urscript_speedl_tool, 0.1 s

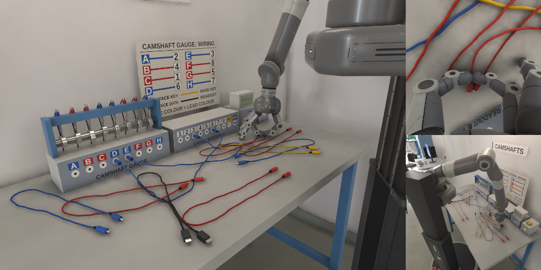R 248 394 1114, -8 100 1, -100 -8 4, 0, tips 0 -14 158, 30 95 176, 0 6 160, -30 95 176. Base. Camera 1255, -1 33 95, 100 4 0

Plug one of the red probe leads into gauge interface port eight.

speedl(in_tool([0.000, 0.000, 0.000, 0.00, 0.00, 0.00]), a=5)
rq_move(255)
set_thumb([0.000, 0.000, 0.000])
set_index([0.000, 0.000, 0.000])
set_middle([0.000, 0.000, 0.000])
set_ring([0.000, 0.000, 0.000])
set_base([0.000, 0.000, 0.00])
